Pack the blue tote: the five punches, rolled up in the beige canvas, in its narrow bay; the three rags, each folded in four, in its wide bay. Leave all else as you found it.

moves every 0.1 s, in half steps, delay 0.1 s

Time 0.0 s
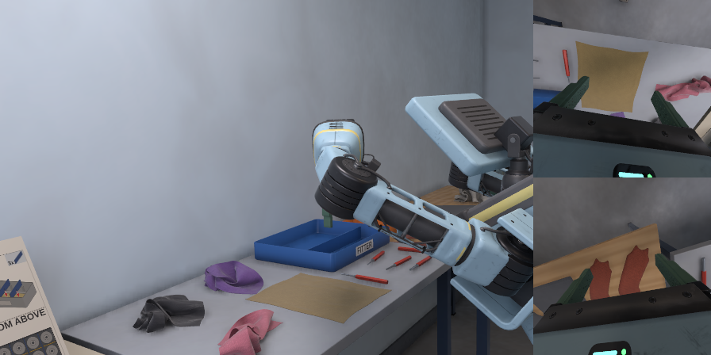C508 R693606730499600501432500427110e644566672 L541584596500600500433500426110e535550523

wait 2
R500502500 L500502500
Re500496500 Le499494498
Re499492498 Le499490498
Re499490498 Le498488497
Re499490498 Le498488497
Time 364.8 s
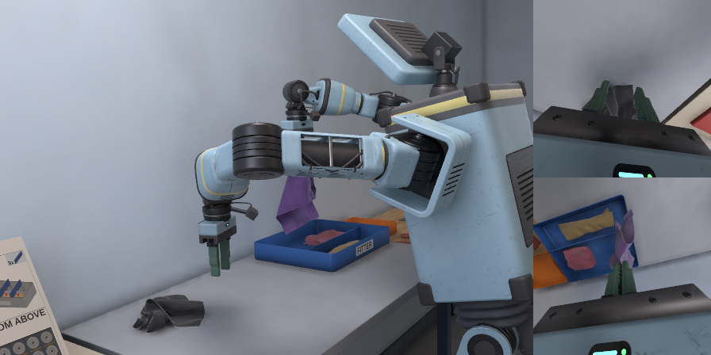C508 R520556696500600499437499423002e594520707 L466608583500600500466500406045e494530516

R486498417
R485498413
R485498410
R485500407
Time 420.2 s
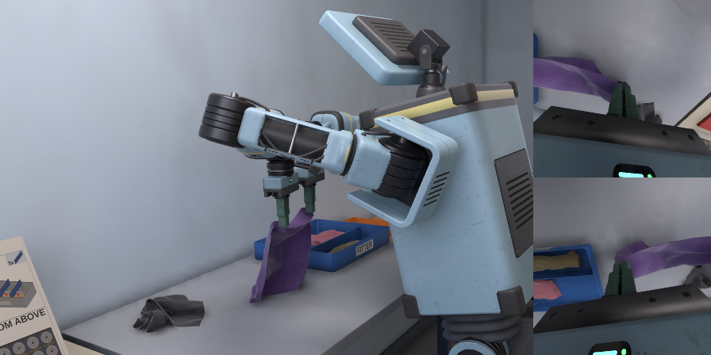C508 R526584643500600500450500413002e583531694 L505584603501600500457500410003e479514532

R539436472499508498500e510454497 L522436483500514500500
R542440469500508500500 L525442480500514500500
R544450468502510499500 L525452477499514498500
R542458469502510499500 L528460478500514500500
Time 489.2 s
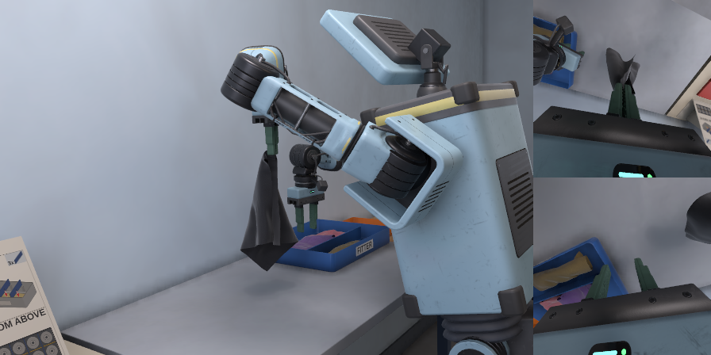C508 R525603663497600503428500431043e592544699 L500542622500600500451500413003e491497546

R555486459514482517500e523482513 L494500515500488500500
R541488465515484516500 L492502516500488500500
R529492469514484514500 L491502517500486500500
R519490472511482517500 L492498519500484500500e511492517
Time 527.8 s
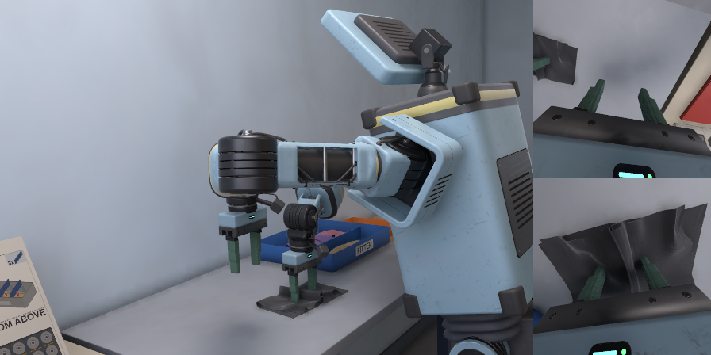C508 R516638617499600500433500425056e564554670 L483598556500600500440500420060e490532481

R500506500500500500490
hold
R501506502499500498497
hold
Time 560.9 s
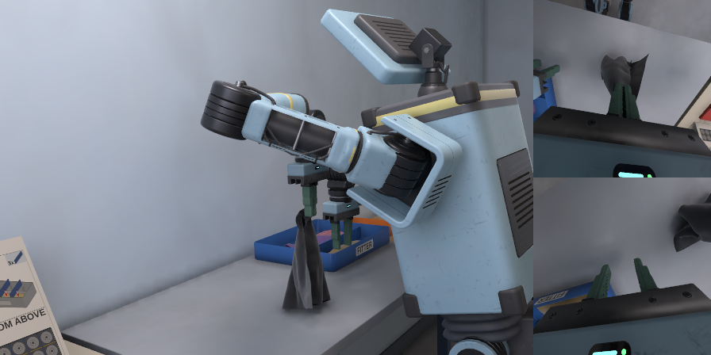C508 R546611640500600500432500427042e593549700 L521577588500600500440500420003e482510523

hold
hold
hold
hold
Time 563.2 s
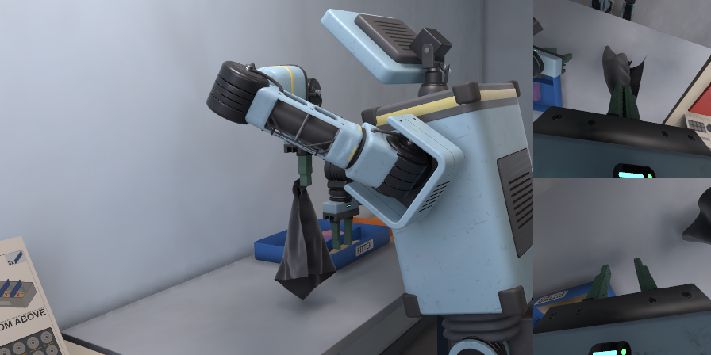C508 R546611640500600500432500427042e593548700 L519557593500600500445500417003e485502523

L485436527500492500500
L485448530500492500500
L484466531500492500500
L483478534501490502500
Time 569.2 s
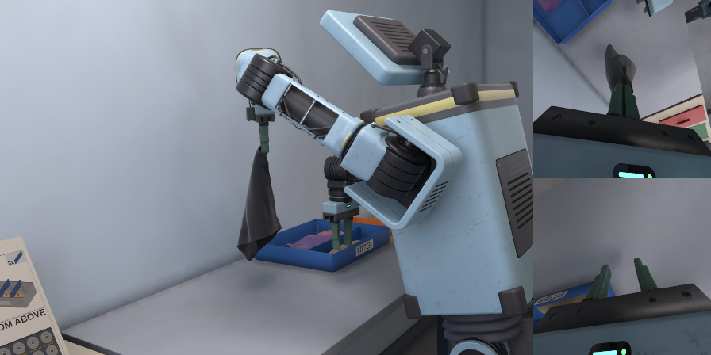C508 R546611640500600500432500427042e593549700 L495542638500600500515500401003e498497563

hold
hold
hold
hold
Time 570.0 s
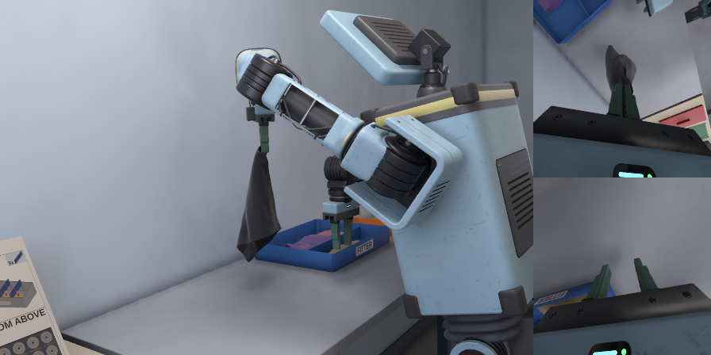C508 R546611640500600500432500427042e593549700 L495542638500600500515500401003e498497563

hold
hold
hold
hold
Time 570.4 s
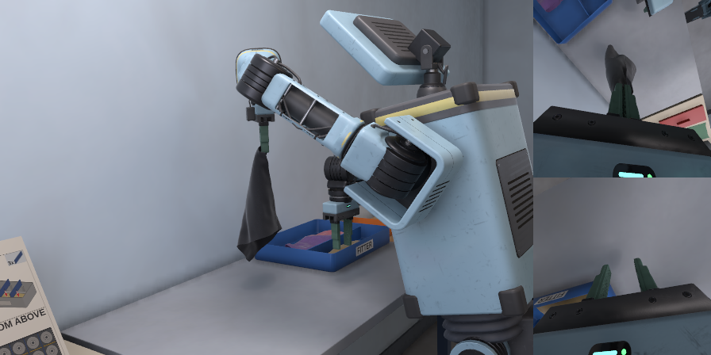C508 R546611640500600500432500427042e593549700 L495542638500600500515500401003e498497563

hold
hold
hold
hold
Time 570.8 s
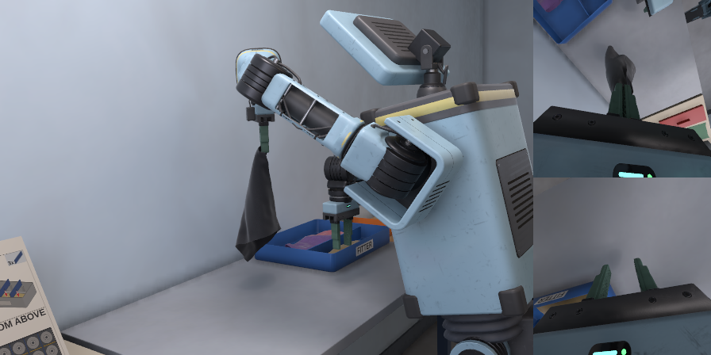C508 R546611640500600500432500427042e593549700 L495542638500600500515500401003e498497563

hold
L502502493503498488500
L507504487506496475500
L508506481506496469500
L508504481506496469500
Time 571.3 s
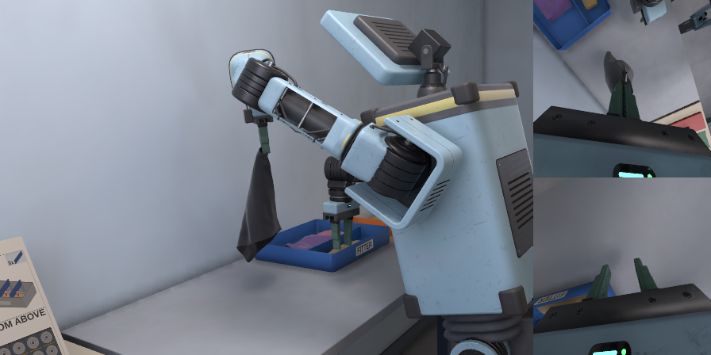C508 R546611640500600500432500427042e593549700 L496543637511599503517501401003e495499560

L509504483506496469500
L509504483505496471500
L509502483505498471500
L509502483505498471500
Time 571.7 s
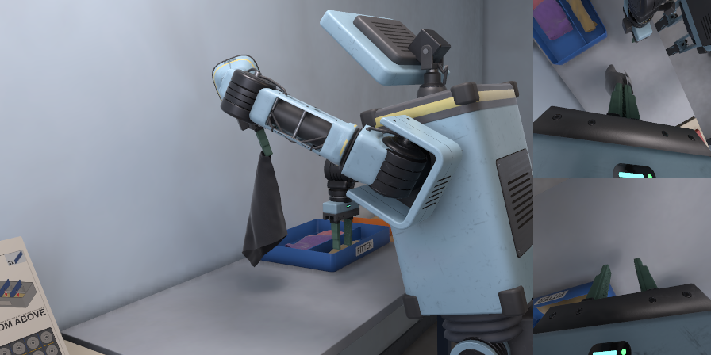C508 R546611640500600500432500427042e593549700 L498544633533594508519501402003e489505554

L509502483505496471500
L508504481506496469500
L508502481508496471500e481526469
L508502481508496471500
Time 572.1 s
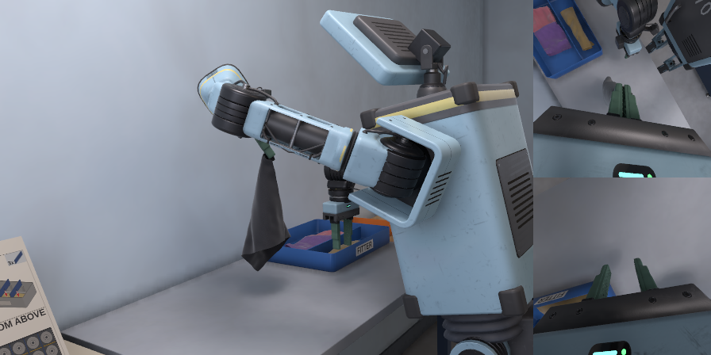C508 R546611640500600500432500427042e593549700 L499544629553584513522501402003e484511549

L508500481505496471500
L506504482504498469500
L508500484506498469500
L506500485507496474500
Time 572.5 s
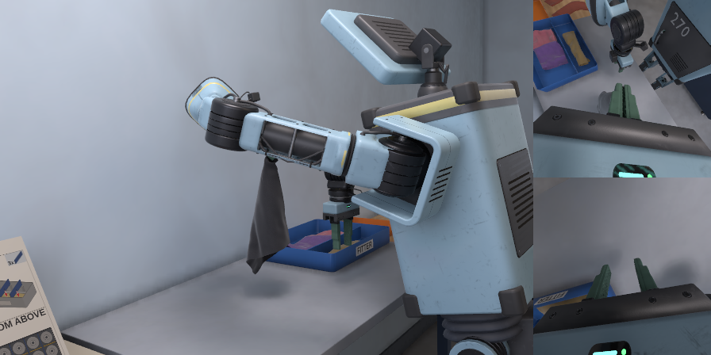C508 R546611640500600500432500427042e593549700 L501544625570570517524500403003e480518542

L504500489503498485500
L502498496501500494500
R501500502
hold
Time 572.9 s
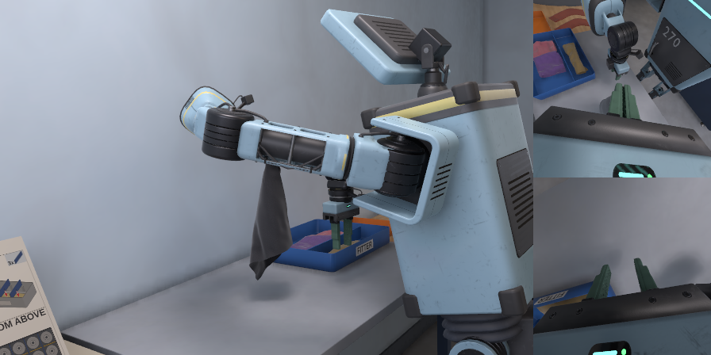C508 R546610640500600500432500427042e593549700 L502544623576562520525500403003e479522539

hold
hold
hold
hold
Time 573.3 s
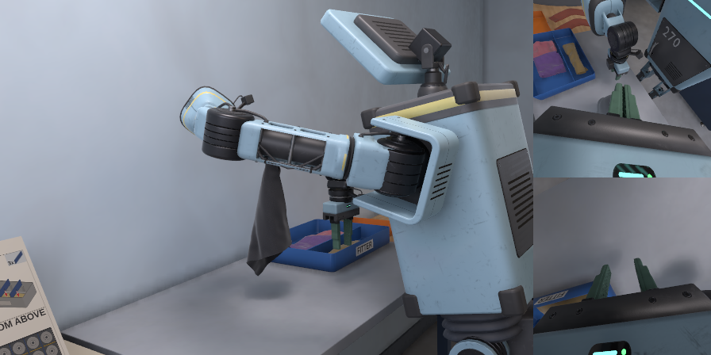C508 R546611640500600500432500427042e593549700 L502544623576562520525500403003e479522539

hold
hold
hold
hold
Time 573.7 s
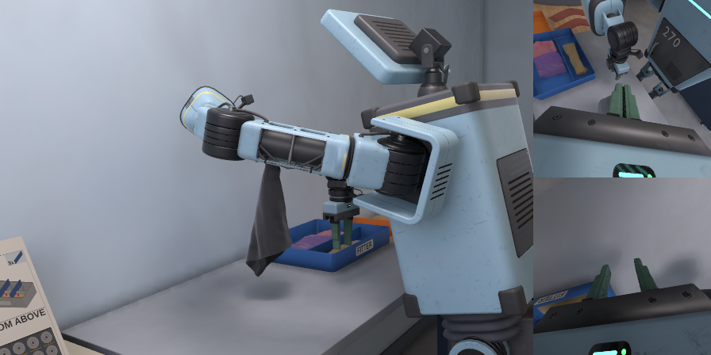C508 R546611640500600500432500427042e593549700 L502544623576562520525500403003e479522539

hold
hold
hold
hold
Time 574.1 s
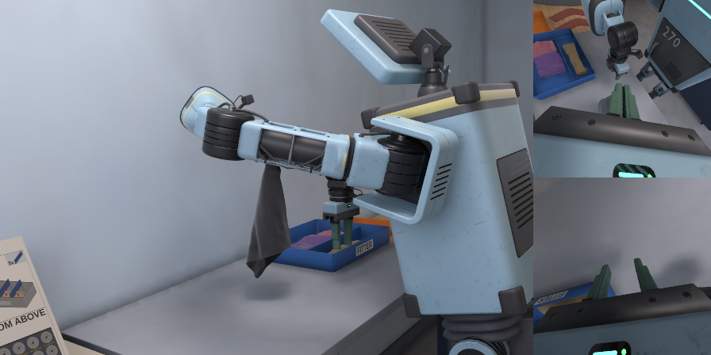C508 R546611640500600500432500427042e593549700 L502544623576562520525500403003e479522539

hold
hold
hold
hold
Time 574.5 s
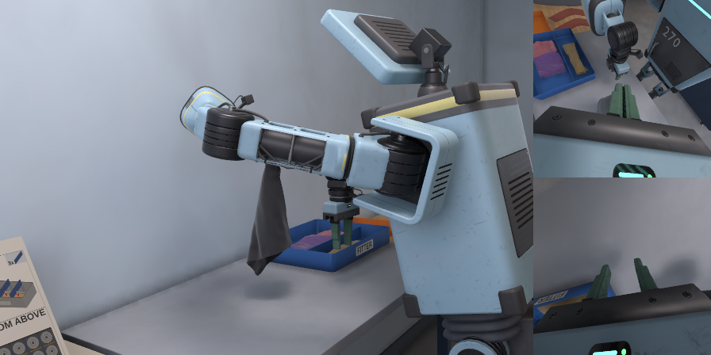C508 R546611640500600500432500427042e593549700 L502544623576562520525500403003e479522539

hold
hold
hold
hold
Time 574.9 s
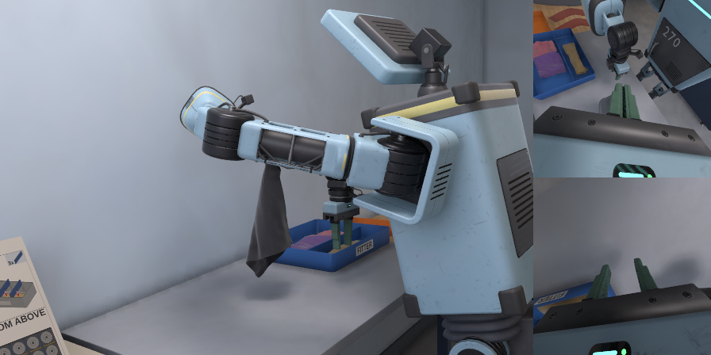C508 R546611640500600500432500427042e593549700 L502544623576562520525500403003e479522539

hold
hold
hold
hold
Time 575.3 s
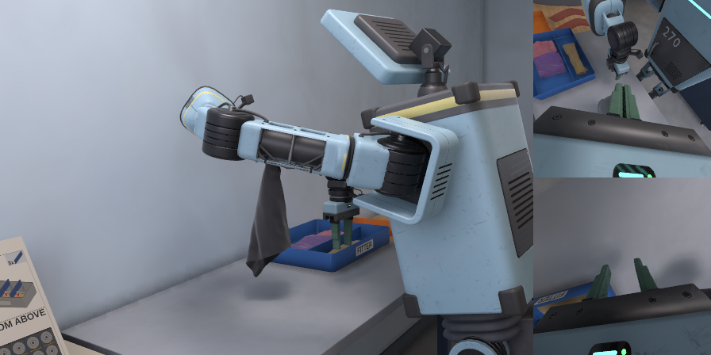C508 R546611640500600500432500427042e593549700 L502544623576562520525500403003e479522539

hold
hold
hold
hold
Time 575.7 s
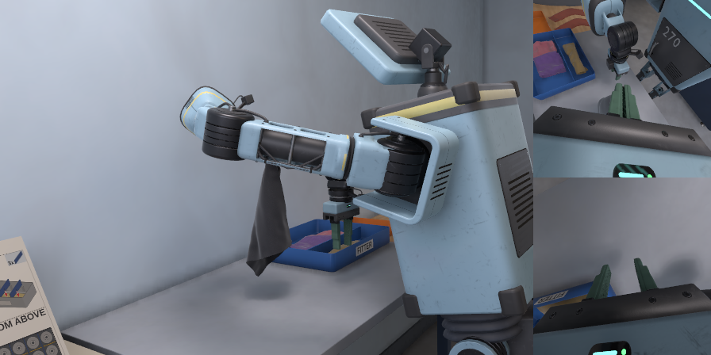C508 R546611640500600500432500427042e593549700 L502544623576562520525500403003e479522539

hold
hold
hold
hold
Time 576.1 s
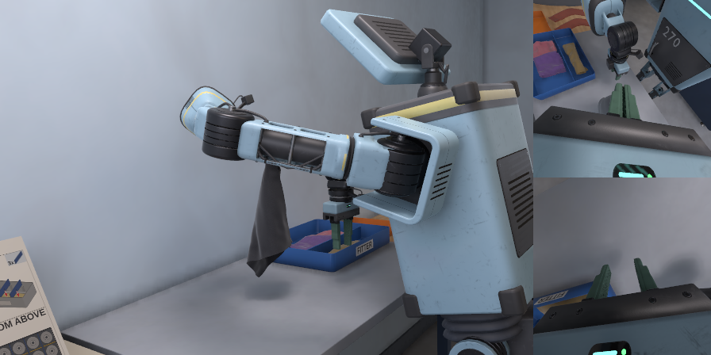C508 R546611640500600500432500427042e593549700 L502544623576562520525500403003e479522539

hold
hold
hold
hold
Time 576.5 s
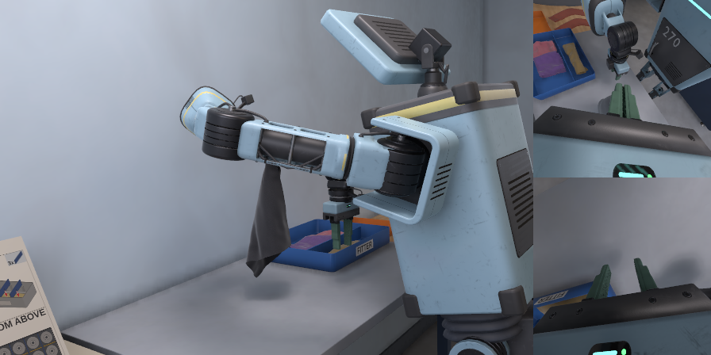C508 R546611640500600500432500427042e593549700 L502544623576562520525500403003e479522539

hold
hold
hold
hold
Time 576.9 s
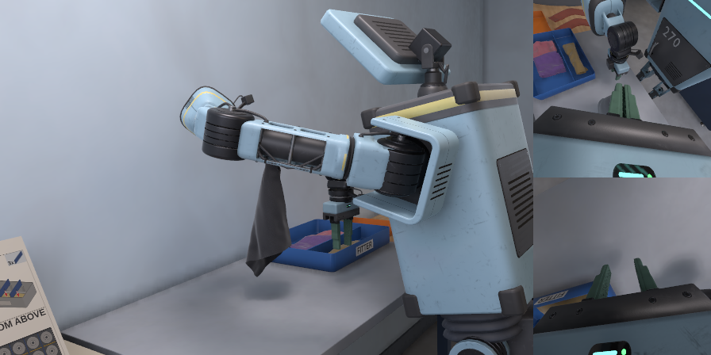C508 R546611640500600500432500427042e593549700 L502544623576562520525500403003e479522539

hold
hold
hold
L511506511497504512500
L523512520494508528500
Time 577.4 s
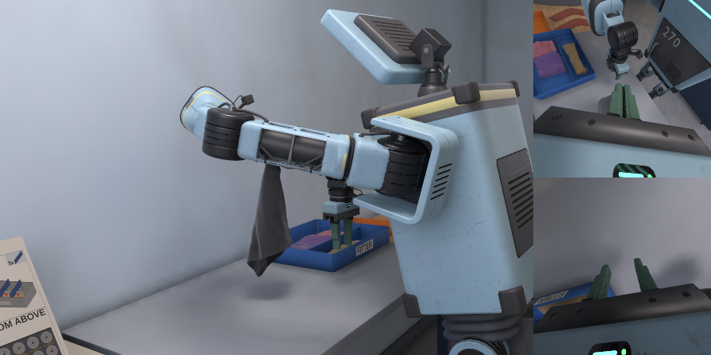C508 R546611640500600500432500427042e593549700 L502545623576563520525500403003e479522539

R501500502 L526514520494510535500
L518516514494508535500e516462523
L509520505495508532500e515466519
L503524498495510532500e514470514
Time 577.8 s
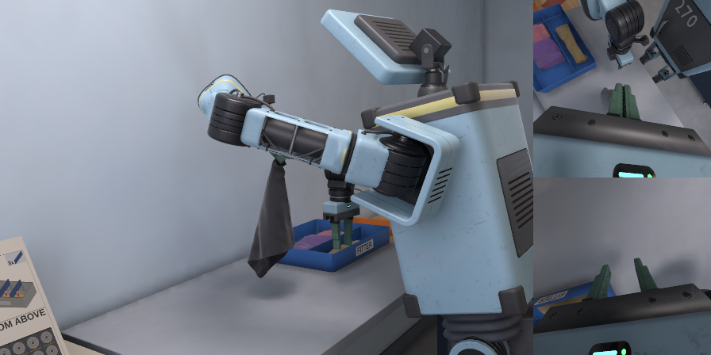C508 R546611640500600500432500427042e593549700 L507548627559580511518501402003e482516545

R500500500 L501526494493510533500
L499530493493510533500
L494538487496512531500
L484550477499516528500
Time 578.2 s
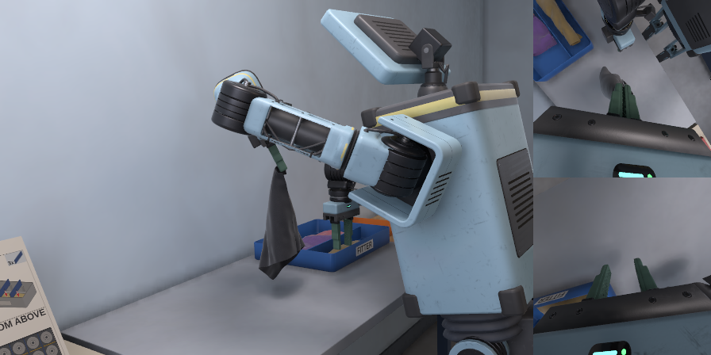C508 R546611640500600500432500427042e594549700 L507554626538592504510500400003e484510547

L473566463500518526500
L464576454500518526500e488510466
L460580450500518526500e489510463
L459578448501518524500
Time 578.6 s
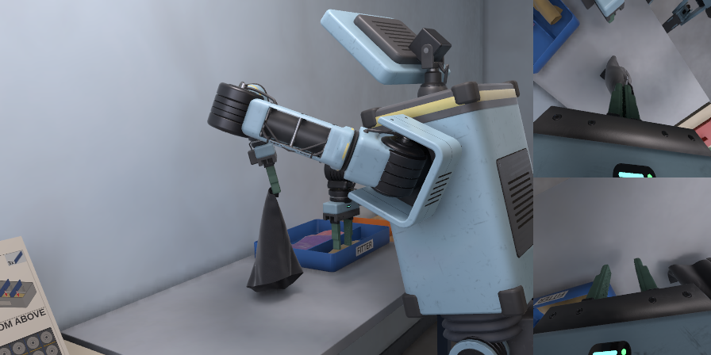C508 R546611640500600500432500427042e594549700 L500569617519598500497500400003e483511543

L461574447502518519500
L459568445501520512500
R500502500 L457566442501520507500
R498502501 L455566439502520506500e491530443
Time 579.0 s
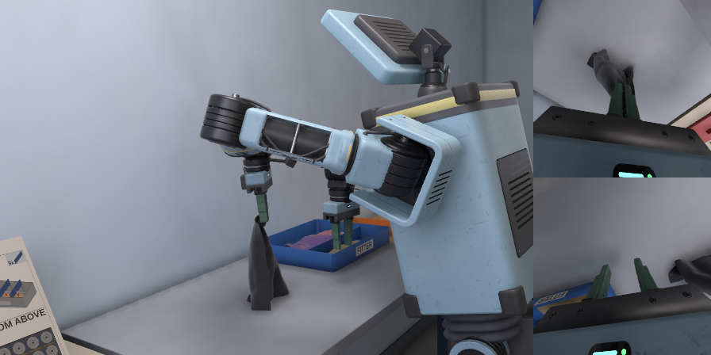C508 R546611640500600500432499427042e594549700 L492585605507600499482500402003e480516532

R496502501 L453564438502520506500
R492502496 L450562437501520507500
R485504494 L452560439501518507500
R477504493 L454554442502518506500
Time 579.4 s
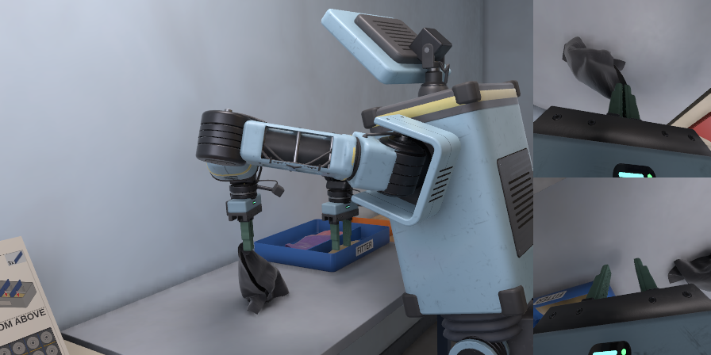C508 R545611640500600500432500427042e593549700 L481599592502600499468500405003e478524520

R469506489 L457552445501518504500
R463508488 L462550449500518503500
R457508488 L462548449498516501500e506518462
R455510485 L460544450500516500500
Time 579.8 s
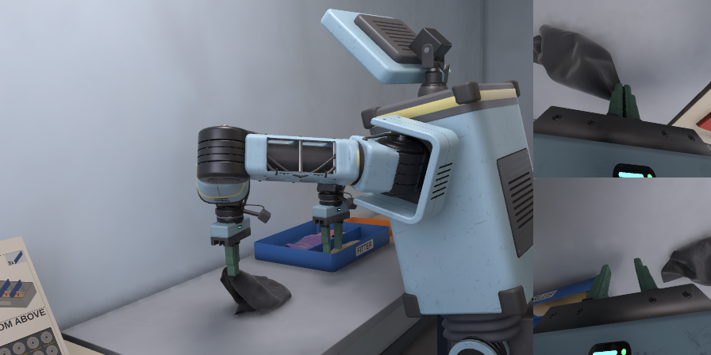C508 R538613638500600500432500427042e588550697 L472611580500600500455500410003e478531509

R451510483 L463542453500516500500
R448510482 L464542454500516500500
R448510482 L464538454500516500500
R452510484 L468534459500516500500
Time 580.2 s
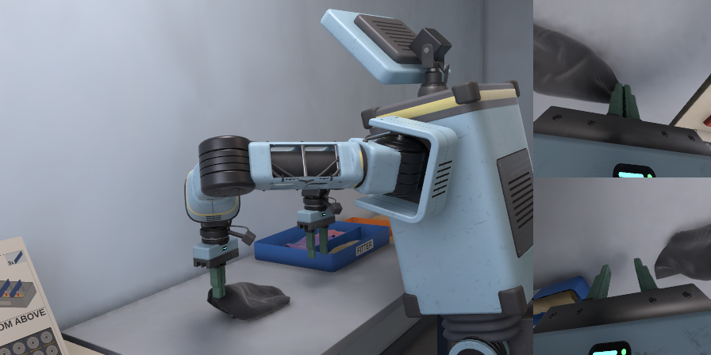C508 R527615634500600500432500427042e580551690 L464620569500600500445500416003e480535501

R470506491500500500500 L480520475500510503500
hold
R500500500
hold
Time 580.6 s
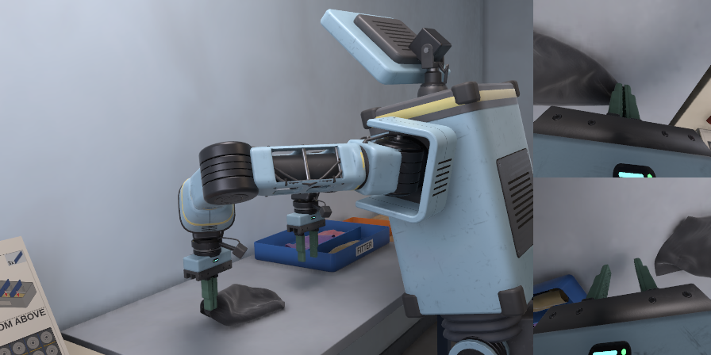C508 R521616632500600500432500427042e576552686 L461624565499600500440500420003e481537498

hold
hold
hold
R461508495500498500500
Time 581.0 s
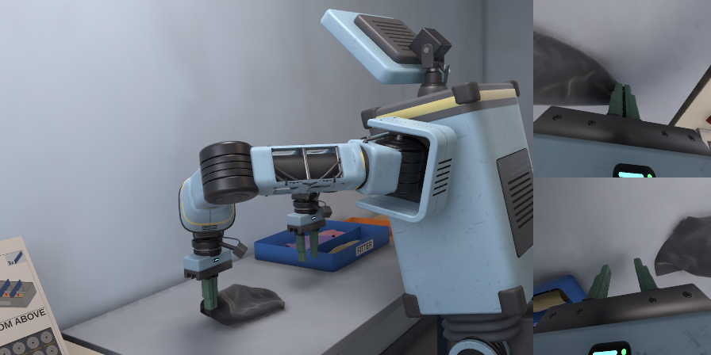C508 R521616632500600500432500427042e576552686 L461624565499600500440500420003e481537498

R423516489500496500500
R410520487502496499500
R415518486500496500500
R424520488
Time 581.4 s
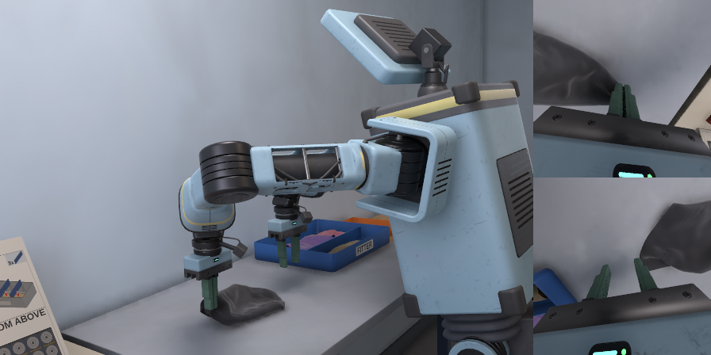C508 R506619630501600500434501425042e568554677 L461624565499600500440500420003e481537498

R431522490501496502500
R438524493501496502500
R445524492501496502500
R455526495501496502500
